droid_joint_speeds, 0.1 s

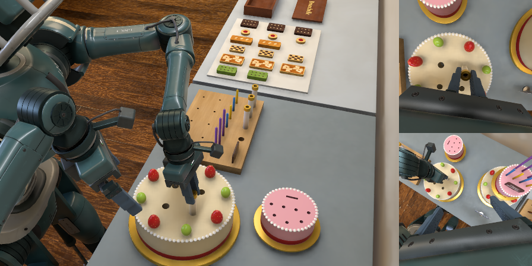R joints 125 73 -78 130 -64 96 -147, 327 -236 1250, 36 21 -91, 51 -86 0, 110. L joints 97 10 -100 100 -97 76 -107, 428 -44 1011, 21 -7 -98, -31 -95 0, 21. Torso joints 455. Base. Camera 504 -745 1822, -6 75 -66, 100 9 0

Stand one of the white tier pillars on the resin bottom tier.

[0.00, 0.00, 0.00, 0.00, 0.00, 0.00, 0.00, 0.00, 0.00, 0.00, 0.00, 0.00, 0.00, 0.00, 0.00, 0.67, 0.000, 0.000, 0.000, 0.00]
